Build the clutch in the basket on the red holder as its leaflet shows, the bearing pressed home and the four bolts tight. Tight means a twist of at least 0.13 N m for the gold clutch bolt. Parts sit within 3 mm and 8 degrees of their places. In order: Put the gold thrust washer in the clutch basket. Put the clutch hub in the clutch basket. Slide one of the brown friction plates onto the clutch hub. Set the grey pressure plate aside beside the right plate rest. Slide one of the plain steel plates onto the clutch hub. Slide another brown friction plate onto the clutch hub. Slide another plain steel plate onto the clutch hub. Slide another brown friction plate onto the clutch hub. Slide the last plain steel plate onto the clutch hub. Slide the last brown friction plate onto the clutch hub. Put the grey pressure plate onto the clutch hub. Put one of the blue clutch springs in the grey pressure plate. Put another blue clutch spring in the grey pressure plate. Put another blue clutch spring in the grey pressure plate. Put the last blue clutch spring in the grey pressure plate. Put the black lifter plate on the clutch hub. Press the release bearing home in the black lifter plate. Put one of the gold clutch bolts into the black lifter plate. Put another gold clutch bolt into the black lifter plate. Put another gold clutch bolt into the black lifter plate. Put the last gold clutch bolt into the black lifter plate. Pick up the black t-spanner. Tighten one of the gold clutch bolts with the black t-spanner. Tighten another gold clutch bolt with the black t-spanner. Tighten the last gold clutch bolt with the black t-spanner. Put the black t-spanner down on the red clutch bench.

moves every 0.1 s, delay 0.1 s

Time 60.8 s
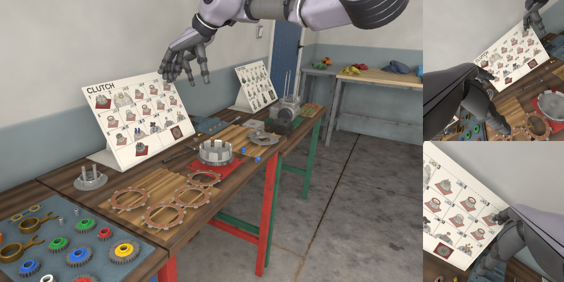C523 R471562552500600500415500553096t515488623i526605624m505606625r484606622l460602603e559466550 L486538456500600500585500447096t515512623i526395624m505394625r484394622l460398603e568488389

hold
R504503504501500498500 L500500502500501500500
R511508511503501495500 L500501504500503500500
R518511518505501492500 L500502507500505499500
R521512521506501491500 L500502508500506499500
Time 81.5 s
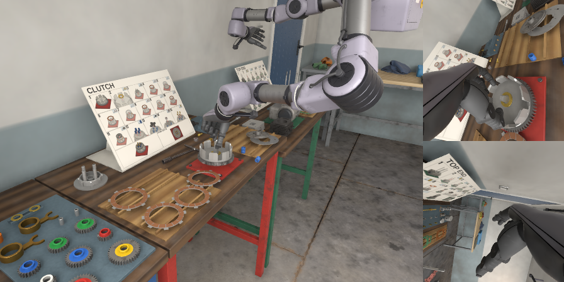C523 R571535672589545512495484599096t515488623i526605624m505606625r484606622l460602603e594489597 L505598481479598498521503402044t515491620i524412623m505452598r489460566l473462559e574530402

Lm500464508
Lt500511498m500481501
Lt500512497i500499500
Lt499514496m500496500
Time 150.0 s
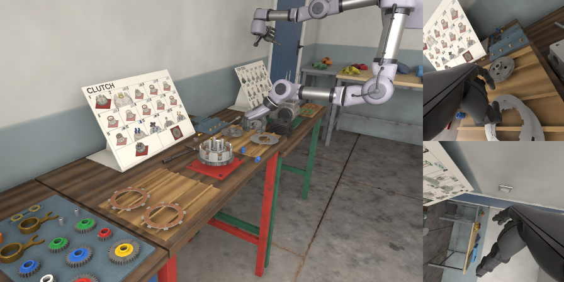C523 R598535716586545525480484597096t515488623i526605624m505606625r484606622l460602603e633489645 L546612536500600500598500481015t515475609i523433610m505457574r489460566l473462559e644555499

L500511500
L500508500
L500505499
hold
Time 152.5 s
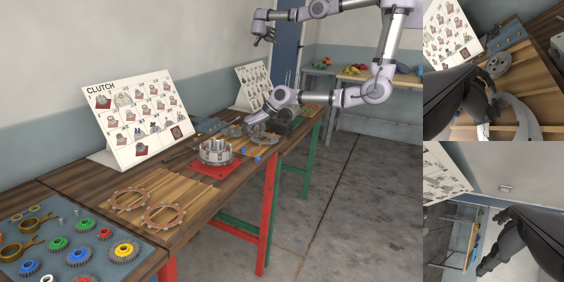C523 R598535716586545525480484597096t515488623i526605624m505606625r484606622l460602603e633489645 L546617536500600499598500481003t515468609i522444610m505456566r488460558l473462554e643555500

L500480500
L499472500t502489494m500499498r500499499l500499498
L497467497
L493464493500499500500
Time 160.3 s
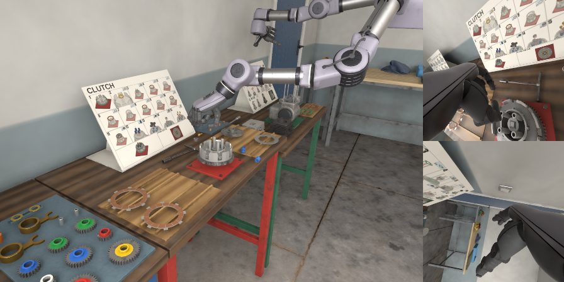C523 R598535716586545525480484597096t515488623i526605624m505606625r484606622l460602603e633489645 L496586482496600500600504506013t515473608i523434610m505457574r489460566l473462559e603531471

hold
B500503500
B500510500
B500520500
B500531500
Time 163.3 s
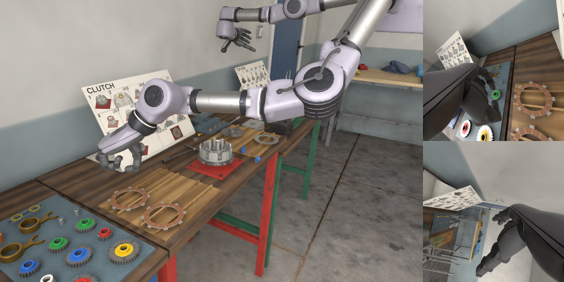C523 R550535641586545525480484597096t515488623i526605624m505606625r484606622l460602603e585489570 L448587407496600500600504504013t515473608i523434610m505457574r489460566l473462559e555532395

L526534502500508498500
L525537502500508498500
L521536502500507498500
L513529501
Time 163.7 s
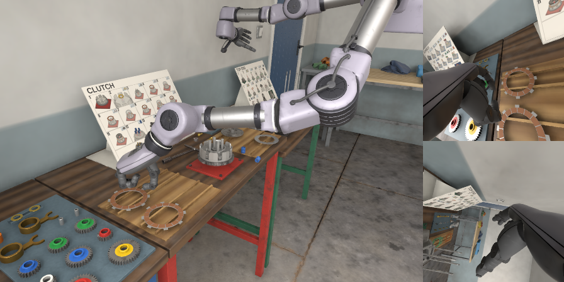C523 R550535641586545525480484597096t515488623i526605624m505606625r484606622l460602603e585489570 L458601408499600500600501493013t515473608i523434610m505457574r489460566l473462559e562535394

L505522501
L501512500
hold
L500499500500501500500
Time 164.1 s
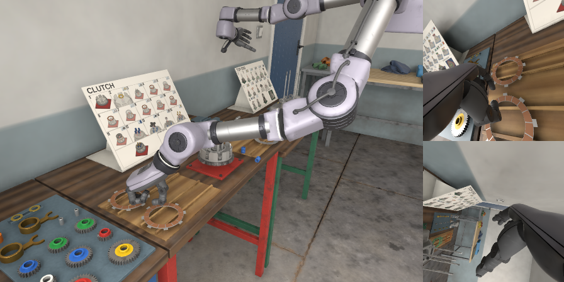C523 R550535641586545525480484597096t515488623i526605624m505606625r484606622l460602603e585489570 L462610408500600500600500490013t515473608i523434610m505457574r489460566l473462559e563538397

L500499500
hold
L500501500
L499507499
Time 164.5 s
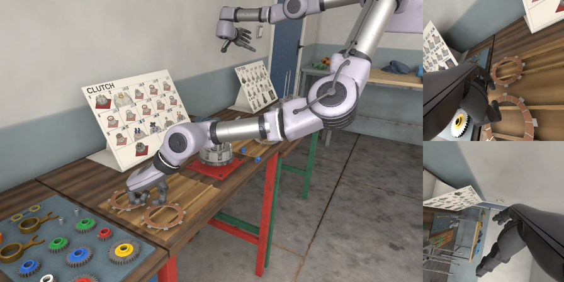C523 R550535641586545525480484597096t515488623i526605624m505606625r484606622l460602603e585489570 L462610408500600500599500489013t515473608i523434610m505457574r489460566l473462559e563538397

L499513499500499501500
L500514500
L501513500
L499508500
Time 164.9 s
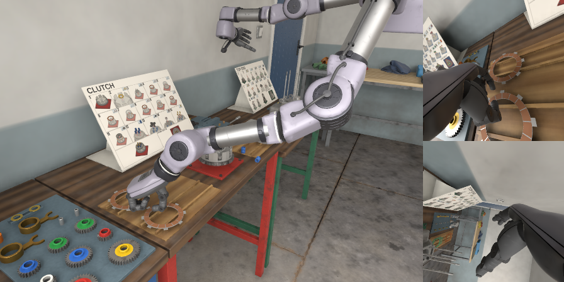C523 R550535641586545525480484597096t515488623i526605624m505606625r484606622l460602603e585489570 L462615408499600500600501490013t515473608i523434610m505457574r489460566l473462559e563539400

L499504500
L500502500
hold
hold
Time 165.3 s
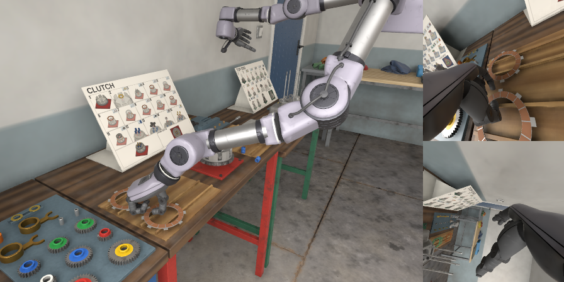C523 R550535641586545525480484597096t515488623i526605624m505606625r484606622l460602603e585489570 L461617408499600500600501490013t515473608i523434610m505457574r489460566l473462559e562540402

Lt501497501i500503500
Lt500495501i499505500
hold
Lt500497500i500505500
Lt500498500i499505500
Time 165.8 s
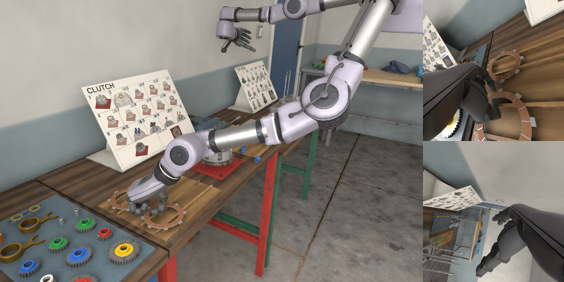C523 R550535641586545525480484597096t515488623i526605624m505606625r484606622l460602603e585489570 L461617408499600500600501490006t515469609i522439610m505457574r489460566l473462559e562540402

Li499505500
Lt500497500i499505500
Lt500496500i499505500
Lt500500499i500501500
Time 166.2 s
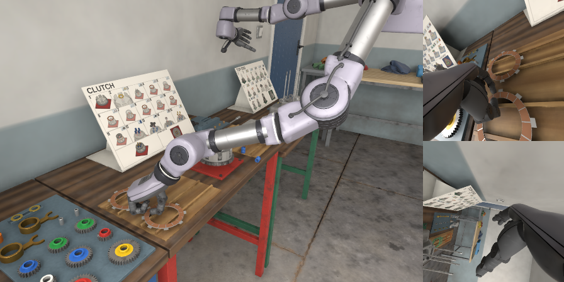C523 R550535641586545525480484597096t515488623i526605624m505606625r484606622l460602603e585489570 L461617408499600500600501490001t515466609i522445610m505457574r489460566l473462559e562540402

Lt501497498i500504497m500500499r500500499
Lt501493496i499507495m500500497r500500497l500500498
Lt502490495i500509494
Lm500500497r500500497l500500497
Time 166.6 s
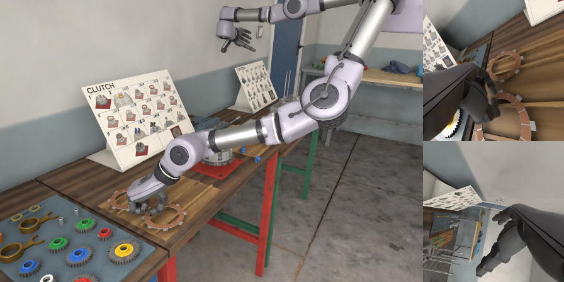C523 R550535641586545525480484597096t515488623i526605624m505606625r484606622l460602603e585489570 L461617408499600500600501490001t515467609i522445610m505456573r489460565l473462559e562540402

Lt502489495i499510494m500500497r500500497
Lm500500497r500500497l500500498
Lm500500497r500500497l500500498
hold
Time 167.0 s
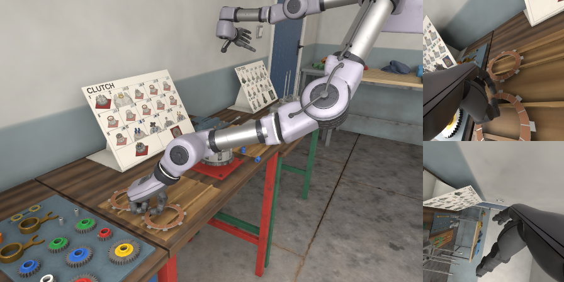C523 R550535641586545525480484597096t515488623i526605624m505606625r484606622l460602603e585489570 L461617408499600500600501490001t515466609i522445610m505456569r489460561l473462555e562540402

Lm500500497r500499497l500499498
hold
L501501501m500500497r500499498l500499498
hold
Lm500499498r500499498l500499498
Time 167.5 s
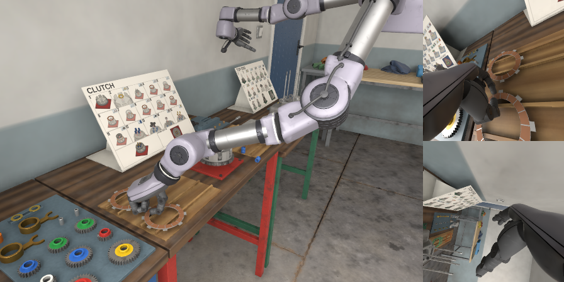C523 R550535641586545525480484597096t515488623i526605624m505606625r484606622l460602603e585489570 L462617408499600500600501490001t515466609i522445610m505456565r488459557l473461553e562540402

hold
hold
L500496500
L500490501
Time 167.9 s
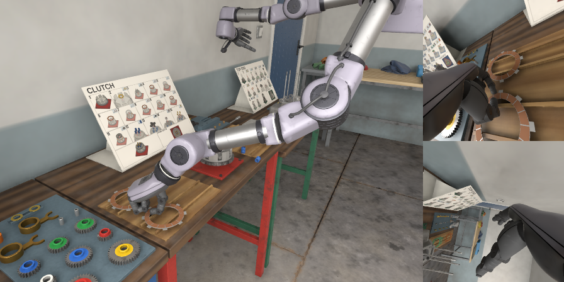C523 R550535641586545525480484597096t515488623i526605624m505606625r484606622l460602603e585489570 L462617408499600500600501490001t515466609i522445610m505455563r488458556l472461551e562540402

L500480500
L500472500
L501466502500502500500
L504465508500505500500
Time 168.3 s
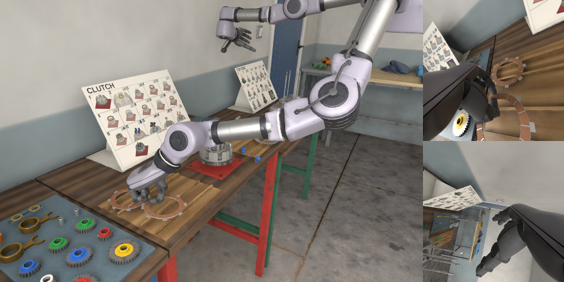C523 R550535641586545525480484597096t515488623i526605624m505606625r484606622l460602603e585489570 L462608408499600500600501490001t515466609i522445610m505455563r488458555l472461551e564538396

L514474524501512500500
L523485540501521501500
L527492548501525501500
L527493549502525501500
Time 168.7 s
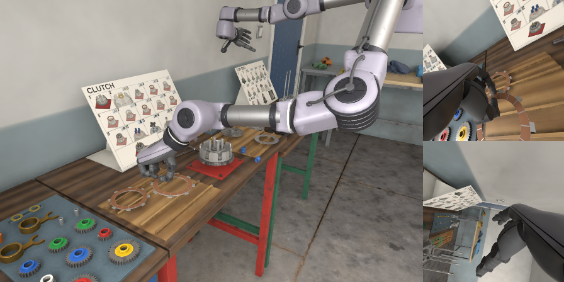C523 R550535640586545525480484597096t515488623i526605624m505606625r484606622l460602603e585489570 L469598420498600500595502468001t515466609i522445610m505455563r488458555l472461551e568534388

L527492548502525501500
L527492548502526500500
L527492549502526500500
L526491549502526501500
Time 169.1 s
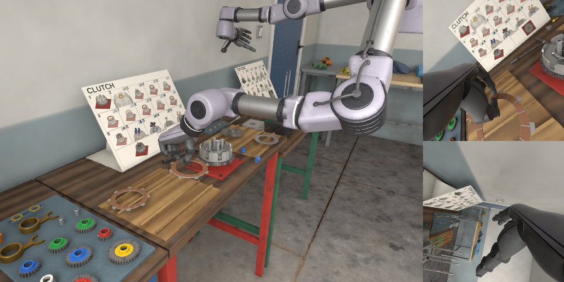C523 R550535641586545525480484597096t515488623i526605624m505606625r484606622l460602603e585489570 L480594441497600503577504436001t515466609i522445610m505455563r488458555l472461551e573537389

L527492549502526501500
L527492548502526500500
L527492549502526500500
L527492550502526500500
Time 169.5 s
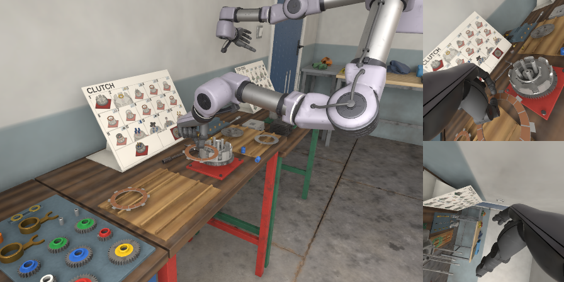C523 R550535641586545525480484597096t515488623i526605624m505606625r484606622l460602603e585490570 L492591461497600506548507412001t515466609i522445610m505455563r488458555l472461551e574542396

L527491550502526499500
L526492549502525499500
L524495546502524499500
L522499543502522499500
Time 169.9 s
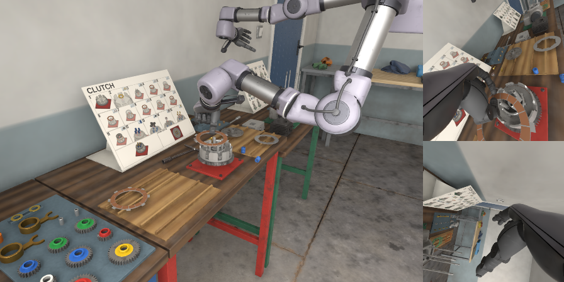C523 R550535640586545525480484597096t515488623i526605624m505606625r484606622l460602603e585489570 L504587482499600509513509401001t515466609i522445610m505455563r488458555l472461551e575549413

L514508529502515499500
L507515513501507499500
L502512503
hold
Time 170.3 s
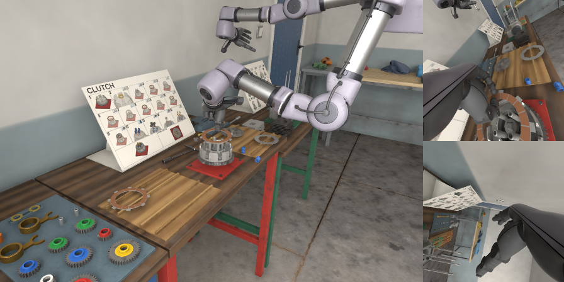C523 R550535641586545525480484597096t515488623i526605624m505606625r484606622l460602603e585489570 L509591492502599511494511401001t515466609i522445610m505455563r488458555l472461551e575552427

hold
hold
hold
L500501500500499501500
L500502500499499502500
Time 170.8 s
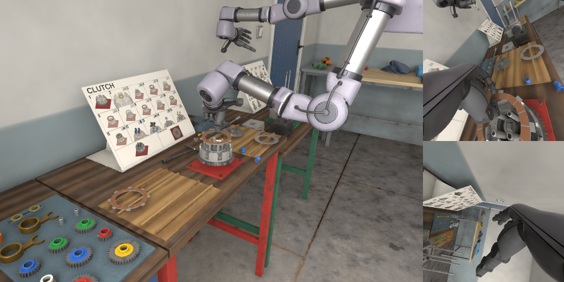C523 R550535641586545525480484597096t515488623i526605624m505606625r484606622l460602603e585489570 L509592492502599511495511401001t515466609i522445610m505455563r488458555l472461551e575552428

L501503500
L500504500
L499505500
L500506500
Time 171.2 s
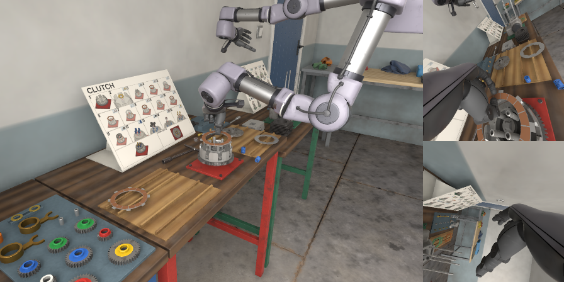C523 R550535641586545525480484597096t515488623i526605624m505606625r484606622l460602603e585489570 L509593492501599510495510401001t515466609i522445610m505455563r488458555l472461551e577552428

L500506500
L500506500
L500505500
L500505500
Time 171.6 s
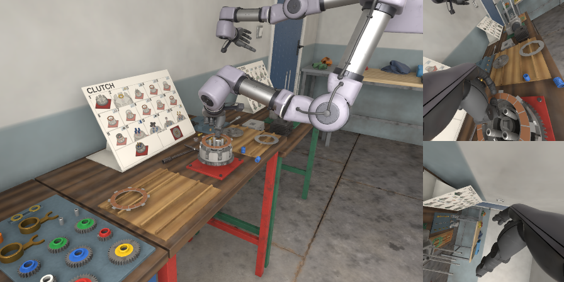C523 R550535641586545525480484597096t515488623i526605624m505606625r484606622l460602603e585489570 L509596492501599510495510401001t515466609i522445610m505455563r488458555l472461551e577553429

L500505500
L500505500
L500505500
L500505500
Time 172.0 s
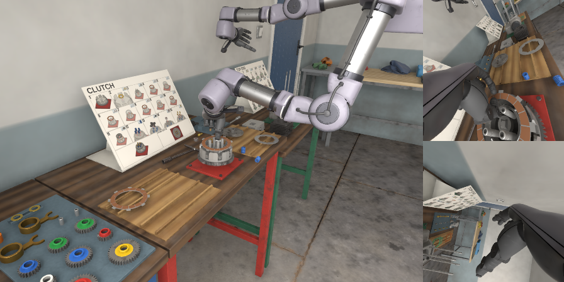C523 R550535641586545525480484597096t515488623i526605624m505606625r484606622l460602603e585489570 L509598492501599510495510401001t515466609i522445610m505455563r488458555l472461551e577553429

L500505500
L500505500
L500506500
L500505500
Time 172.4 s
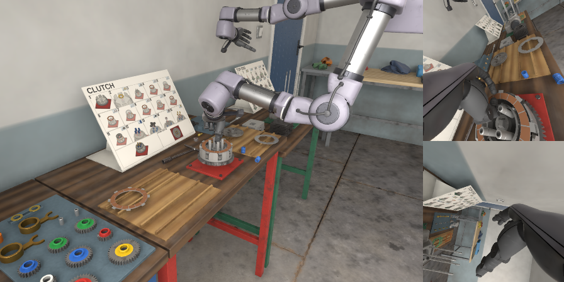C523 R550535641586545525480484597096t515488623i526605624m505606625r484606622l460602603e585489570 L509600492501599510495510401001t515466609i522445610m505455563r488458555l472461551e577553430

L500503500
hold
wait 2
Lt502494498i500505497
Lt501500500i500501500
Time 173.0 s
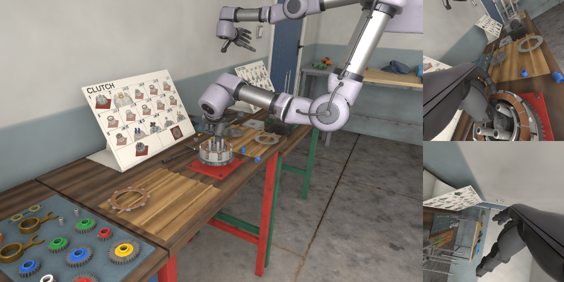C523 R550535641586545525480484597096t515488623i526605624m505606625r484606622l460602603e585489570 L509602492501599510495510401001t515466609i522445610m505455563r488458555l472461551e577553430

Lt500501500i500499500
hold
Lt500502500i500498500
Lt500503500i500496500m500500502r500501502l500500501
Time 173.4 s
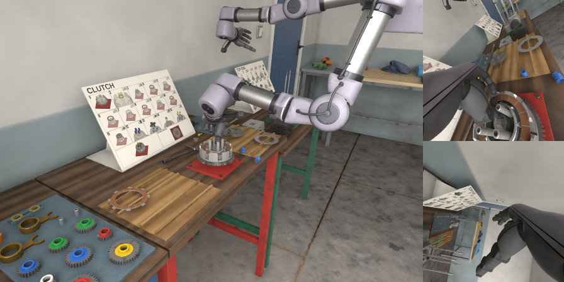C523 R550535641586545525480484597096t515488623i526605624m505606625r484606622l460602603e585489570 L509602492501599510495510401002t515467609i522445610m505455563r488458555l472461551e577553430

Lt500505500i501492500m500501504r500501503l500501503
Lm500501507r500501505l500501504
Lt500501500m500501507r500501505l500502505
Lm500500506r500501506l500501505
